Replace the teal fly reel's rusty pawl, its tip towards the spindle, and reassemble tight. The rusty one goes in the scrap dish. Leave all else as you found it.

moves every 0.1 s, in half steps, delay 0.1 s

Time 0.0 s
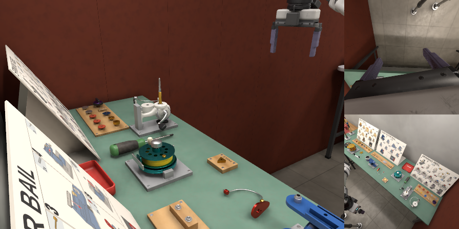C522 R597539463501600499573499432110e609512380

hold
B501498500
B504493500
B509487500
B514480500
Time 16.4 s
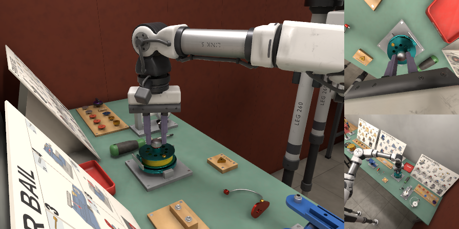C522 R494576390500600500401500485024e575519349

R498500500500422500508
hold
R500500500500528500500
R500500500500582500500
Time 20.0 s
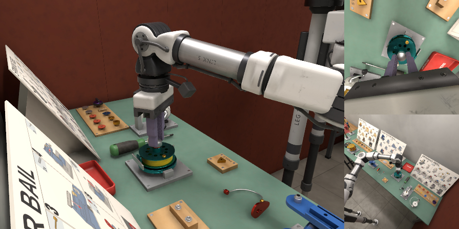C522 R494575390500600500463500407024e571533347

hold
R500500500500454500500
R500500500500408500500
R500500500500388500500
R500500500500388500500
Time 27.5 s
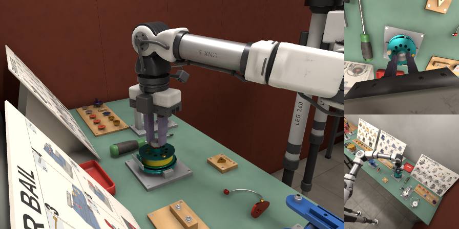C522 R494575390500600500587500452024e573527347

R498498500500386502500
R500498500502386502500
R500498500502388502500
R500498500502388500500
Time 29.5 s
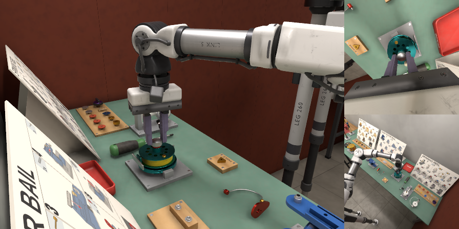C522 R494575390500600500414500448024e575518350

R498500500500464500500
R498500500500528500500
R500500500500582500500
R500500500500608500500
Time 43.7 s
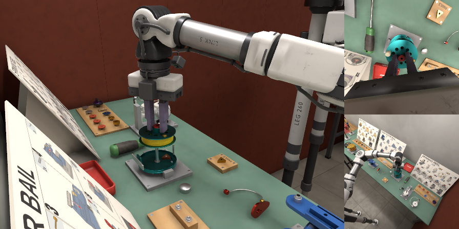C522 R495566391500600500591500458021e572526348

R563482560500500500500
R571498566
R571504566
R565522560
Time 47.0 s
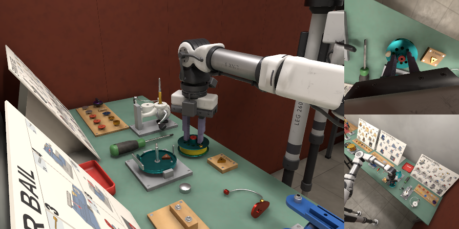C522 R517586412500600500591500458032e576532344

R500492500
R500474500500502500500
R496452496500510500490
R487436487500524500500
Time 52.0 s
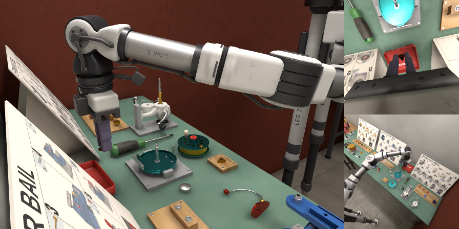C522 R465572376501600501552500415017e554531364

R462556481
R483554490
R494542497
R498526498
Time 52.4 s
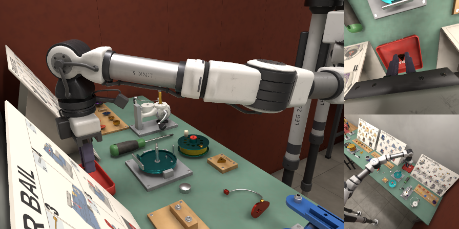C522 R458582373500600500552500415017e547536372

hold
R500502500
hold
hold
R500502500
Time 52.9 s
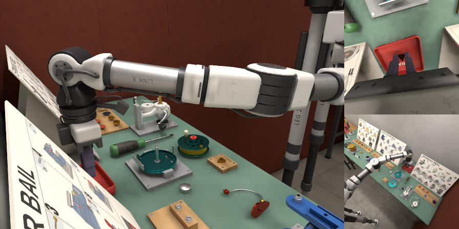C522 R457585373500600500552500415017e547537371

R500504500
R500508500
R500510500
R500512500
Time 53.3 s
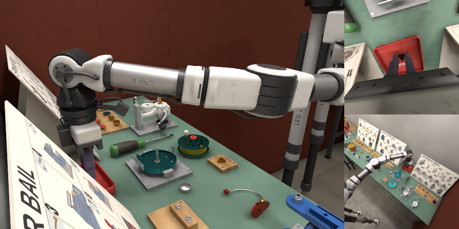C522 R457586373500600500552500415017e547538371

R500512500
R500512500
R500512500
R500512500
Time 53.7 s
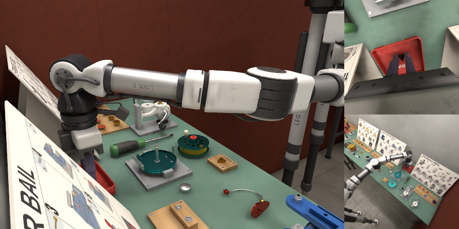C522 R457588373500600500552500415017e547539371

R500510500
R500510500
R500512500
R500512500
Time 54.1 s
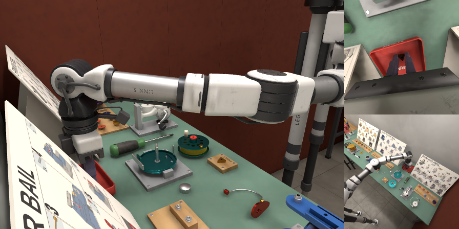C522 R457591373500600500552500415017e547540370

R500510500
R500508500
R500506500
R500500500
hold
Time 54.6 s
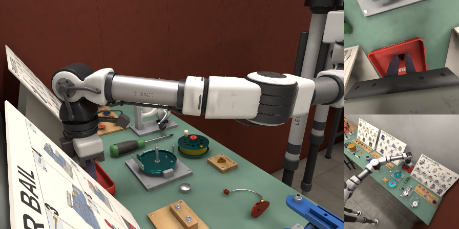C522 R457592373500600500552500415017e547541370

hold
hold
hold
hold
R500500500500500500511
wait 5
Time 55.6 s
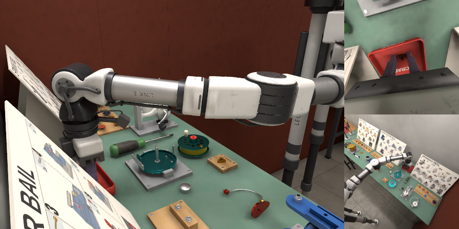C522 R457592373500600500552500415028e547541370

R500496500
R500480500
R500458500
R500434500
R508420503
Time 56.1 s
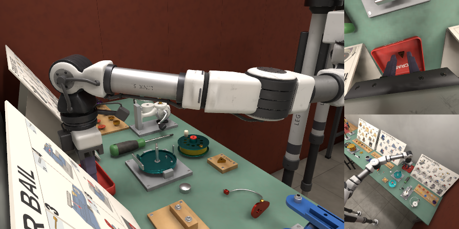C522 R457586373500600500552500415028e547539370

R531420509
R557430513
R581458519
R598484525
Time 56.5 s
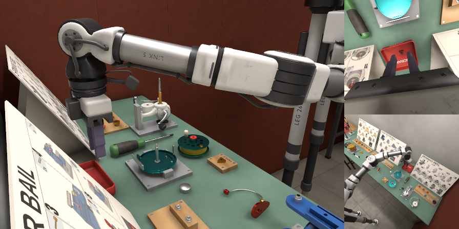C522 R465571375500600500552500415028e552531366

R606498527
R606500527
R606502527
R606502527
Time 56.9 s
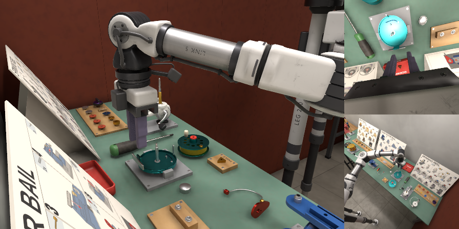C522 R487570380499600500552500415028e568529350

R606500525
R606500527e579474465
R606502527e581466471
R606502527500500500500
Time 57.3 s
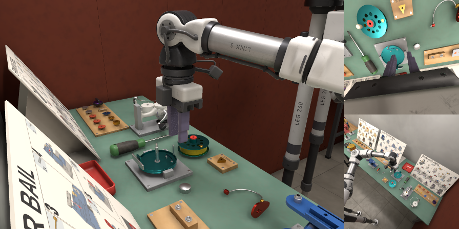C522 R509570386500600500552500415028e584527341

R602508527
R592516524
R567532518
R541544512
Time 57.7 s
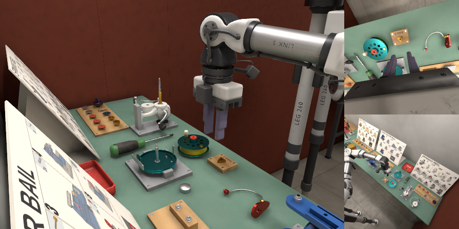C522 R529572391499600499552500415028e599525336

R520542506
R508530503
R502516500
hold
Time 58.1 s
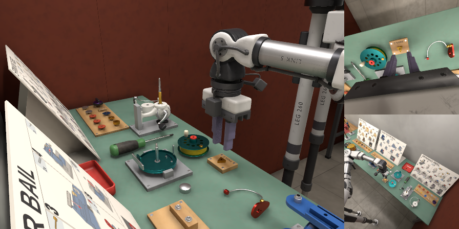C522 R533580392500600500552500415028e602529334

hold
R500502502
R503516508
R507532513
R505542510
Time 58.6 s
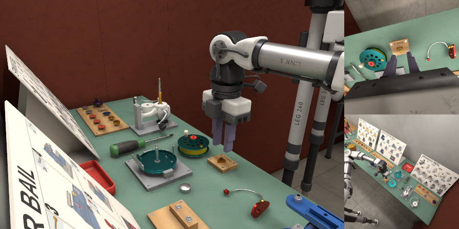C522 R533581392500600500552500415028e602530334

R502544504
R500532500500498500500
R500518500
R500508500
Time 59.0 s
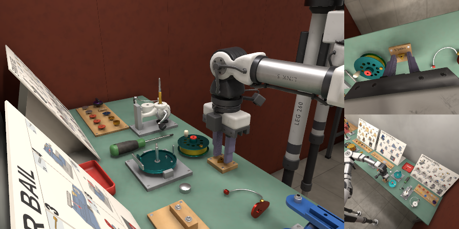C522 R534589394500600500553500415028e601533333

hold
R500500500
R500498500500500500481
hold
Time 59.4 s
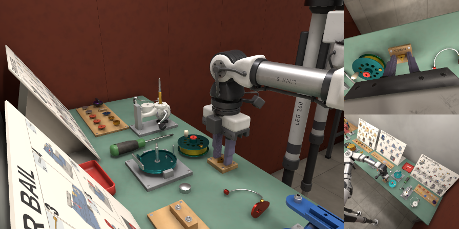C522 R534590394500600500553500415028e601534333

R500500500
hold
hold
hold
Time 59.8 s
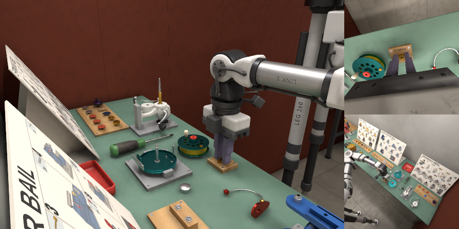C522 R534590394500600500553500415018e601533333

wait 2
R500490500
R500478500
R500458500
R496442500
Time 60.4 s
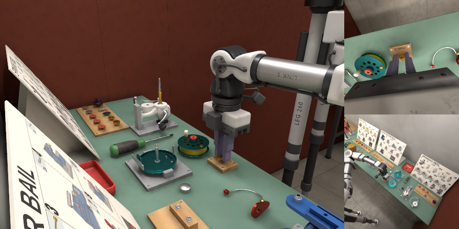C522 R534587394500600500553500415017e601532333

R476432500
R452436500
R428460500
R410484500
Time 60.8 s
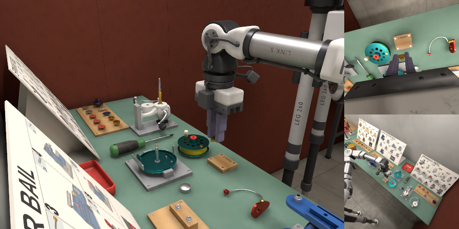C522 R525574393500600500553500415017e595526337

R400498501
R402504499
R414518499
R430532500
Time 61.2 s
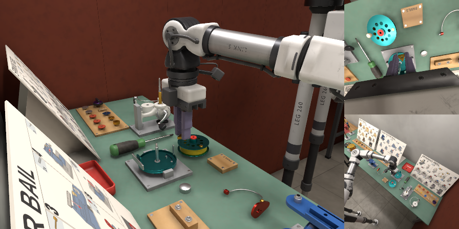C522 R505574394501600500553500415017e579526344

R458544500
R484548499
R496538498
R500524498
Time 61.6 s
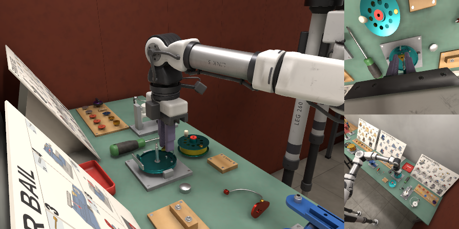C522 R500583394500600500553500415017e575530345

R500510500
hold
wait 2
R500504500
R500506500
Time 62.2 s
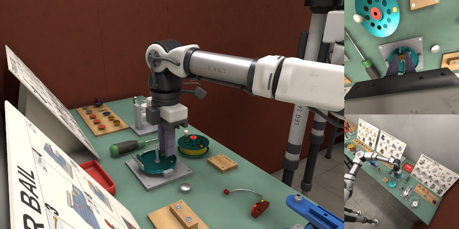C522 R500585393500600500553500415017e576531345

R500506500
R500506500
R500506500
R500506500
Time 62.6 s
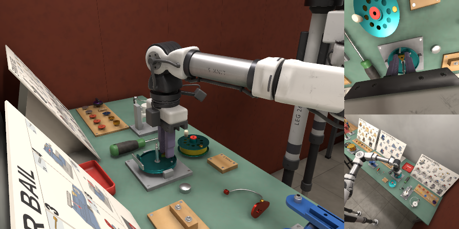C522 R500586393500600500553500415017e575532344

R500508500
R500512500
R500510500
R500506500
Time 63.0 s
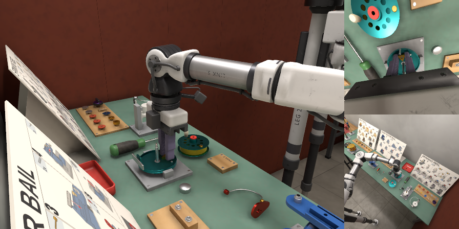C522 R500587394500600500553500415017e575533344

hold
R500500500
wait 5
R500500500500502500510
R500500500500502500505
